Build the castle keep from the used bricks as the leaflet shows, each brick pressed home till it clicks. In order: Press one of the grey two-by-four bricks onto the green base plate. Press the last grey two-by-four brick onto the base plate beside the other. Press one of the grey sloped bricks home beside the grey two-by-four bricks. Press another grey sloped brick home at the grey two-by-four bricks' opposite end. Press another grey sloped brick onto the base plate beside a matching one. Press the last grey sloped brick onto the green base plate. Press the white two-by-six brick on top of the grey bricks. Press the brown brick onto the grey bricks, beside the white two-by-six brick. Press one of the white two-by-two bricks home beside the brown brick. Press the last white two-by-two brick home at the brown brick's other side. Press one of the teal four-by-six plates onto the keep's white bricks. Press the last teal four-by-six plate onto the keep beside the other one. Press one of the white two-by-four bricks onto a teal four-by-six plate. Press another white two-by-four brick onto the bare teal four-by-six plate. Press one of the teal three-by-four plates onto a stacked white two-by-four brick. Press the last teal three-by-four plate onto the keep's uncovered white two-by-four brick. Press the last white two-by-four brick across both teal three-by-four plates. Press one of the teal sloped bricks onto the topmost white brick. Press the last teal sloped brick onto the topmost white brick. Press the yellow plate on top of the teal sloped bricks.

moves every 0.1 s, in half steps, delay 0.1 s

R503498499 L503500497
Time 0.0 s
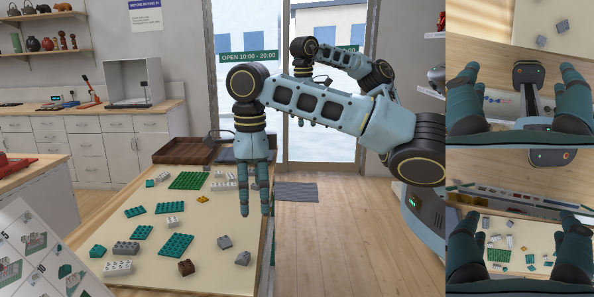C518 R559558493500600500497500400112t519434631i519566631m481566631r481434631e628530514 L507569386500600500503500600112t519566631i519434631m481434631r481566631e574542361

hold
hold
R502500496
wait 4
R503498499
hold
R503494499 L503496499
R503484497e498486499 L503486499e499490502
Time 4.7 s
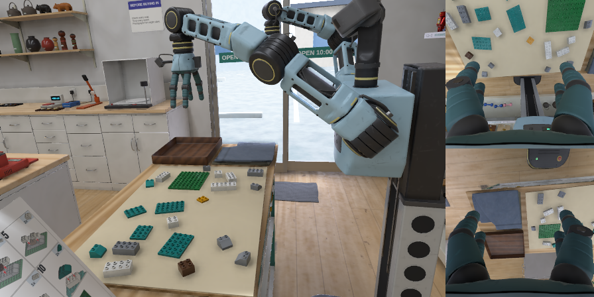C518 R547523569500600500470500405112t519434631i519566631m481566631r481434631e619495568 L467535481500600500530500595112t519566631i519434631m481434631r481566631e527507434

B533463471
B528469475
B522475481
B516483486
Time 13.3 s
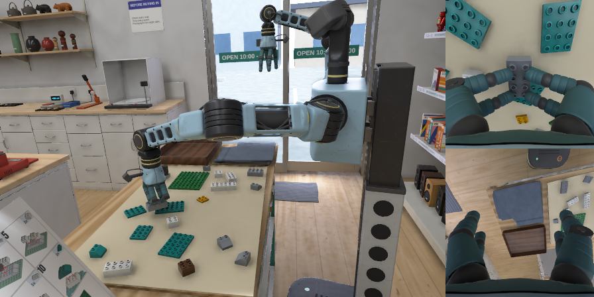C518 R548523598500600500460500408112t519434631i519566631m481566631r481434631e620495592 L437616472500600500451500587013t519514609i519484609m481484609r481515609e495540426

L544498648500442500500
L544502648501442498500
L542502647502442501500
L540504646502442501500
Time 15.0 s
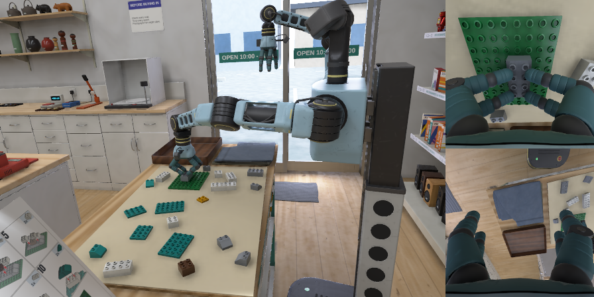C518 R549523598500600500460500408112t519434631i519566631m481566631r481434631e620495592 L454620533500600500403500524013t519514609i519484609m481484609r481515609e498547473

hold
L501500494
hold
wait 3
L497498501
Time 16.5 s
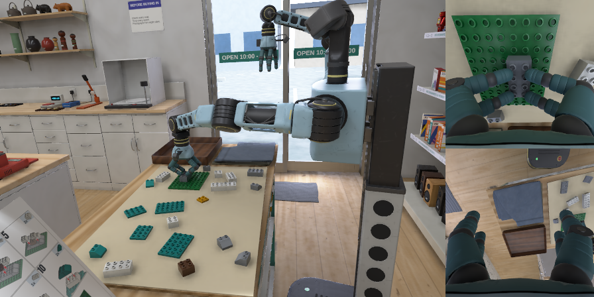C518 R549523598500600500460500408112t519434631i519566631m481566631r481434631e620495592 L452620534500600501403500523013t519514609i519484609m481484609r481515609e499548475

L503516497
L503522497i500508494m500507496r500492494
L503526497m500508496r500491493
L502530496t500495496i500508495m500509495r500491495
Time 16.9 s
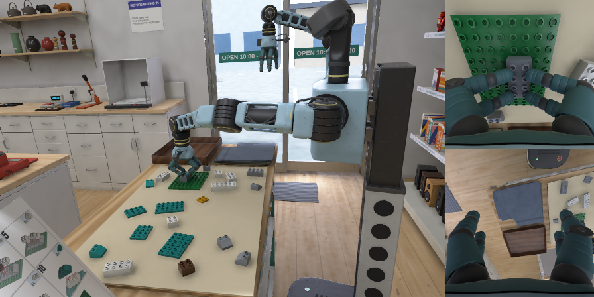C518 R549523598500600500460500408112t519434631i519566631m481566631r481434631e620495593 L452621534500600502403499523013t519514609i519485608m481485608r481515608e499549475

L502534496i500508496
hold
hold
L502532496
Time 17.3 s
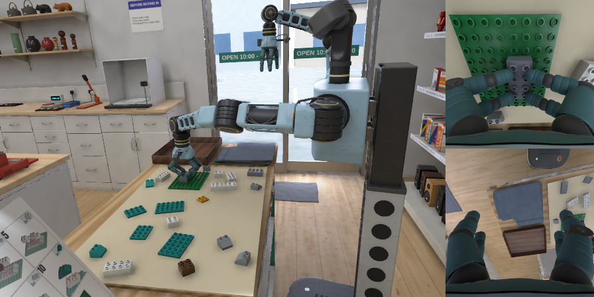C518 R550523598500600500460500408112t519434631i519566631m481566631r481434631e620495593 L453621534499600502403499523014t519514607i519485607m481485607r481516607e499550475

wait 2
L502520496
L502510496
L501500498
L501494498
L501494498
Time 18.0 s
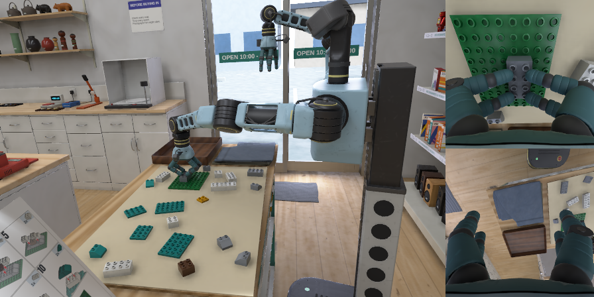C518 R549523598500600500460500408112t519434631i519566631m481566631r481434631e620495592 L452621534500600501403500523013t519514608i519484608m481485608r481515608e499549475

hold
L503498499t500495498i500507496m500508496r500492496
L503500497t500496498i500506497m500507496r500493496
L503504497
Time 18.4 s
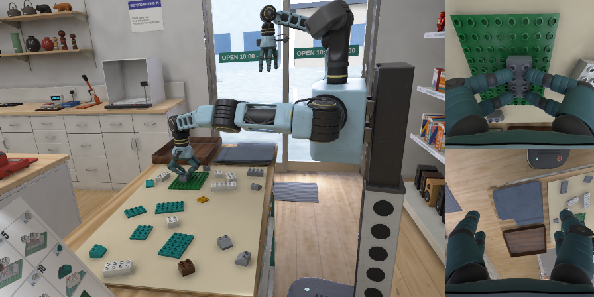C518 R549523598500600500460500408112t519434631i519566631m481566631r481434631e620495592 L452621534500600501403500523013t519514608i519484609m481485609r481515609e499549475

L502506496
L502508496
L502512496i500507496m500508495
L502518496t500495497i500508495r500492495
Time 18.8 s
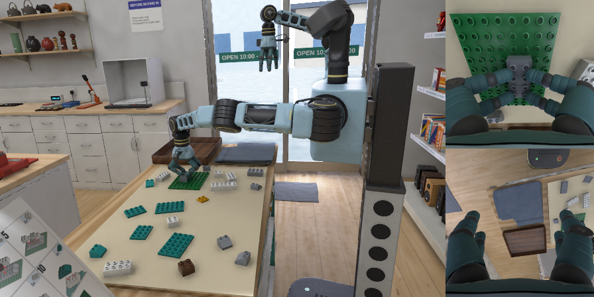C518 R549523598500600500460500408112t519434631i519566631m481566631r481434631e620495592 L452621534500600501403500523013t519514609i519484609m481485609r481515609e499549475

L502524496m500509494r500491494
L503528495
L503530495r500491495
Lm500509496
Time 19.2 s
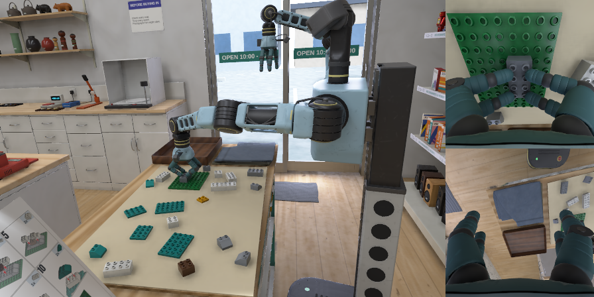C518 R549523598500600500460500408112t519434631i519566631m481566631r481434631e620495592 L452622534500600502403499523013t519514608i519485608m481485608r481515608e499550475

hold
hold
L502510496
L502498496t500496498i500506497m500506497r500493497
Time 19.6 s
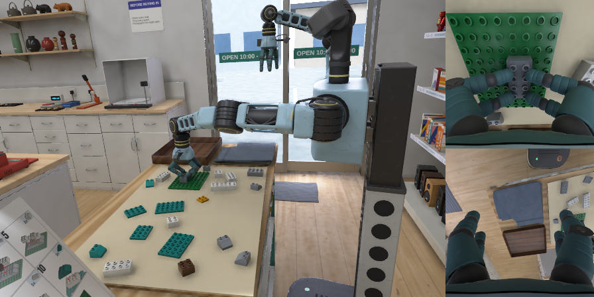C518 R549523598500600500460500408112t519434631i519566631m481566631r481434631e620495593 L452622534500600502403499523013t519514608i519485608m481485608r481515608e499550475

L501494498t500499499i500502499m500502499r500498499
Lt500501500i500499500m500499500r500501500
Lt500502500i500498500m500498500r500502500
hold
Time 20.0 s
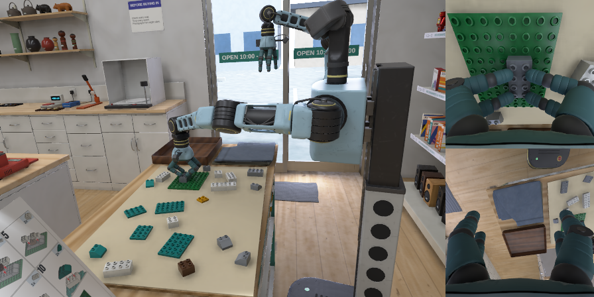C518 R548523598500600500460500408112t519434631i519566631m481566631r481434631e620495592 L452622534501600501403500523014t519514608i519484608m481484608r481516608e499550475

Lt500502500i500499500m500499500
Lt500505500i500496500m500496500r500504500
L502498496t500505501m500496501r500504501
L502494496t500504501i500496501r500504501
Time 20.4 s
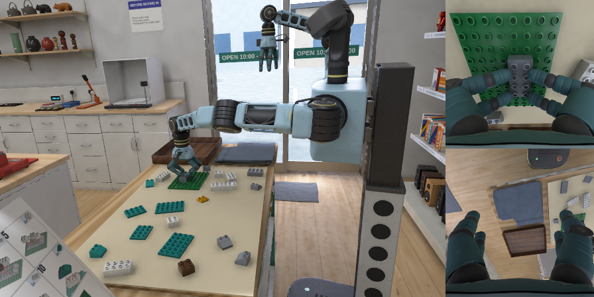C518 R549523598500600500460500408112t519434631i519566631m481566631r481434631e620495592 L452621534500600501403500523021t519518608i519481608m481481608r481518608e499549475

L502488496m500498501
L502486496
hold
hold
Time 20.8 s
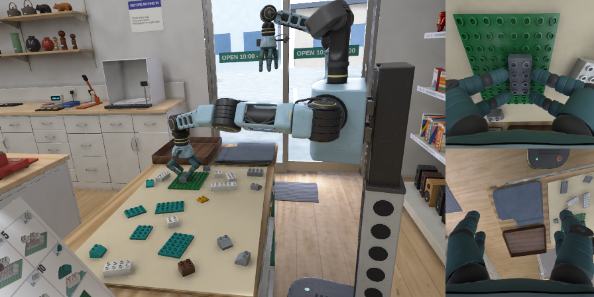C518 R549523598500600500460500408112t519434631i519566631m481566631r481434631e620495592 L452620534500600501403500523026t519521609i519479609m481479609r481521609e499548475

hold
L524492500t500495500i500505500m500505500r500495500
L549486503e490464478
L583482505500502500500t500499500i500501500m500501500r500499500e489446466
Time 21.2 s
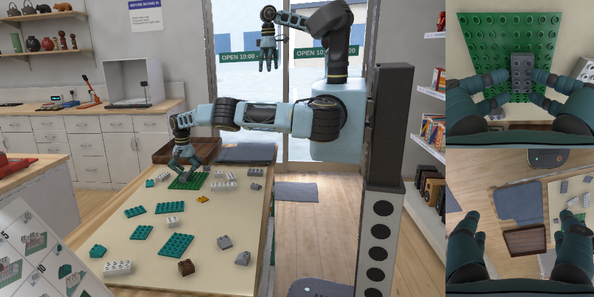C518 R548523598500600500460500408112t519434631i519566631m481566631r481434631e620495592 L455619535500600501403500523020t519518609i519481609m481482609r481518609e498545473

L611482507t500498499i500504498m500503498r500497498e495438469
L636482512500502500500t500499500i500501500m500501500r500499500e500440471
L648484513t500497499i500504499m500504499r500496499e507444485
L656488515499504497500t500496498i500505497m500506497r500494497
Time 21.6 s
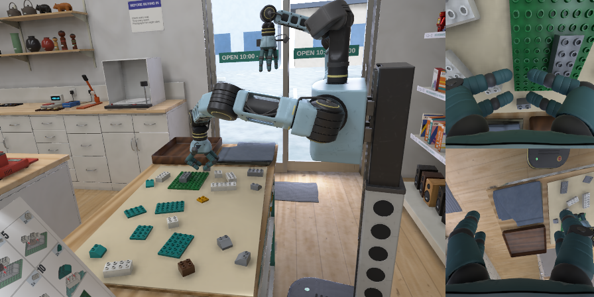C518 R549523598500600500460500408112t519434631i519566631m481566631r481434631e620495592 L477616537499600501403498524016t519516609i519484608m481484608r481516608e498534467

L656492515t500500501i500500501m500500501r500500501
L658498516t500501501
L656502515499502497500
L648506513
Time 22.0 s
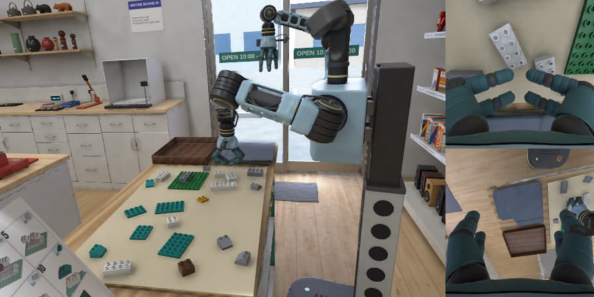C518 R549523598500600500460500408112t519434631i519566631m481566631r481434631e620495592 L504615540499600501403499525015t519516609i519484609m481485609r481516609e501527471

L634510511499504497500
L606512509
L576512507
L545506503
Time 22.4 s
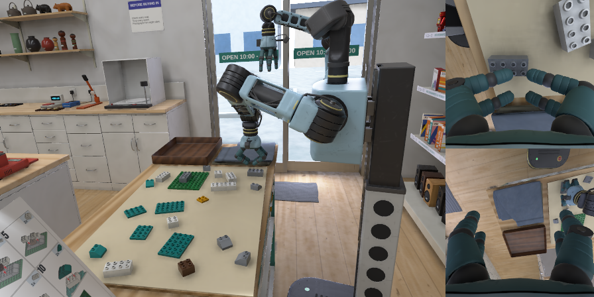C518 R549523598500600500460500408112t519434631i519566631m481566631r481434631e620495592 L522617542500600500404500527015t519516609i519484609m481484609r481516609e505525476

hold
hold
L502500496500500500500
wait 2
L500510500
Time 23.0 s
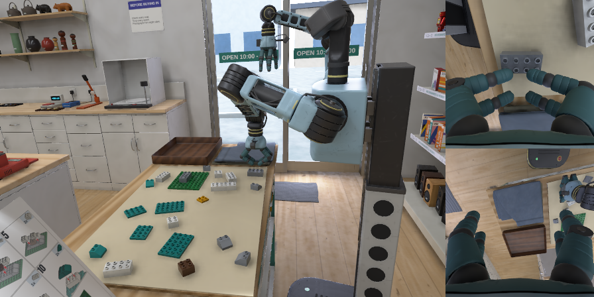C518 R549523598500600500460500408112t519434631i519566631m481566631r481434631e620495592 L526618543500600500404500527015t519516609i519484609m481484609r481516609e506525479

L500520500
L500526500
L498526499
L498520499
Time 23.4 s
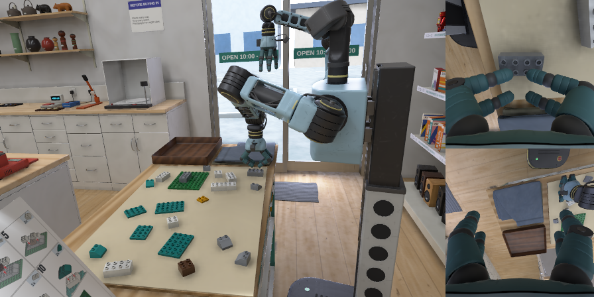C518 R549523598500600500460500408112t519434631i519566631m481566631r481434631e620495592 L526620543500600500404500527015t519516609i519484609m481484609r481516609e506527480

L501516498
hold
hold
hold
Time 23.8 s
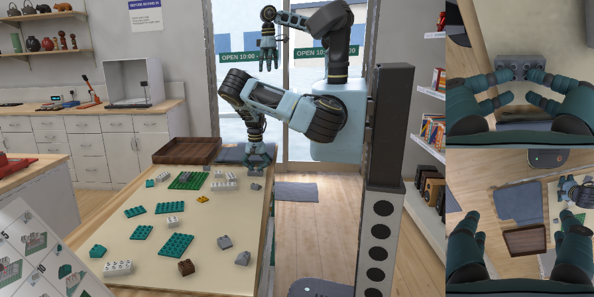C518 R549523598500600500460500408112t519434631i519566631m481566631r481434631e620495592 L526623543500600500404500527015t519516609i519484609m481484609r481516609e506528481

Lt500495500i500505500m500505500r500495500
hold
Lt500499500m500505500r500495500
Lt500499499i500502499m500501499r500499499
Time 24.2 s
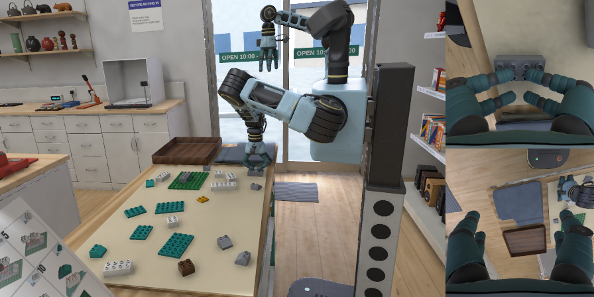C518 R549523598500600500460500408112t519434631i519566631m481566631r481434631e620495592 L526623543500600500404500527012t519514610i519486610m481488609r481512609e506528481

Lt500497497i500505496m500503497r500497497
Lt500494496i500508494m500505495r500495495
hold
Li500509494m500504497r500496497
Lm500502499r500498499
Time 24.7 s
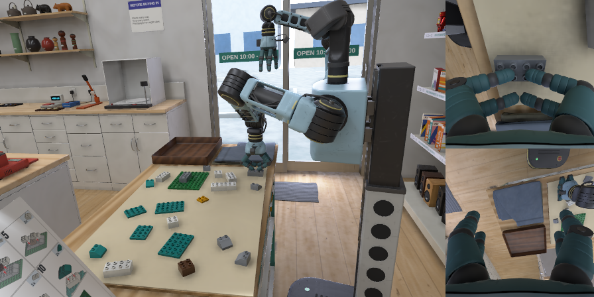C518 R549523598500600500460500408112t519434631i519566631m481566631r481434631e620495592 L526624543500600500404500527012t519514609i519486609m481493605r481508605e506528481

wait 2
L501492498
L497482497
L485470493502510501500i500508495m500500501r500500501
L469466490500522500500t500496498i500505497m500498502r500502502
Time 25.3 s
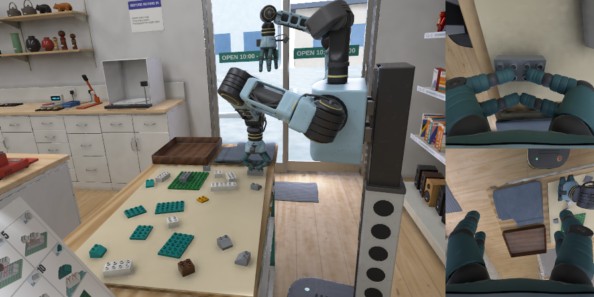C518 R549523598500600500460500408112t519434631i519566631m481566631r481434631e620495592 L525622543500600500404500527012t519514609i519486609m481493605r481507605e506528480

L447464486500538500500t500497499i500505498m500497502r500503502
L426464484500554500500i500505497m500498501r500502501
L409474478500566500500t500496498i500506497m500500499r500501500
L399484475500572500500t500495497i500507496m500501499r500499499
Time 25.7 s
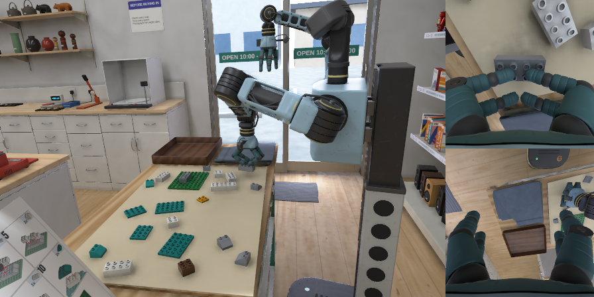C518 R549523598500600500460500408112t519434631i519566631m481566631r481434631e620495592 L515616541500600500414500550012t519514609i519486609m481491607r481509607e503527474

L395490476501576503500i500508495m500502498r500498498
L394492477501576503500i500509494m500503498r500497498
L395492476501578503500t500494496r500497498
L395494476499578502500
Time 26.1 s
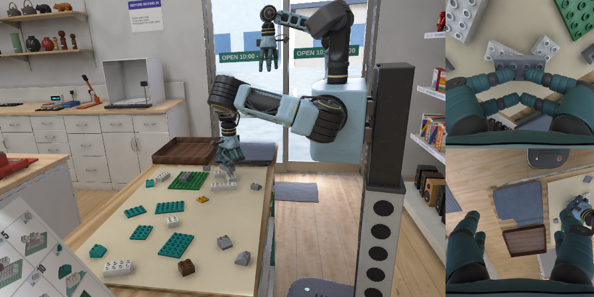C518 R549523598500600500460500408112t519434631i519566631m481566631r481434631e620495592 L497614537500600501445500583012t519514609i519486609m481493605r481507605e498531466

L393494475501578503500
L395496476501576503500
L401494476501572503500
L411496479501564503500
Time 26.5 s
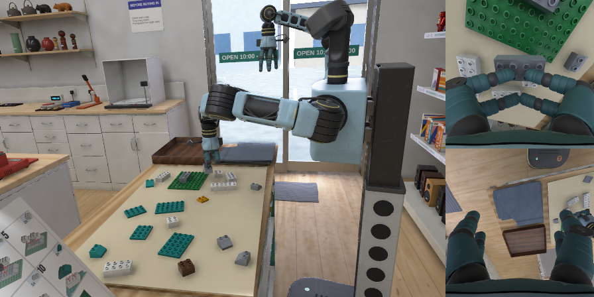C518 R549523598500600500460500408112t519434631i519566631m481566631r481434631e620495592 L478613534500600501489499599012t519514609i519486609m481493605r481507605e495536462

L431500483502552501500
L451504486502538501500
L473508492501522503500
L488510497
